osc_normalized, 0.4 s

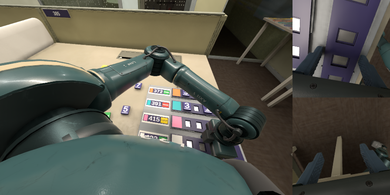R 551 -296 110, 0 -1 -100, -85 -53 0, 72. L 331 -42 23, 0 0 -100, -85 -53 -1, 72. Base. Head 42 49. Camera 87 52 458, 48 44 -76, 67 -74 0

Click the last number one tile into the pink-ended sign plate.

[0.000, 0.000, 0.000, 0.000, 0.000, 0.000, -0.30, 0.002, 0.019, 0.106, 0.000, 0.000, 0.000, -0.30, 0.000, 0.000, 0.000, 0.000, 0.000]
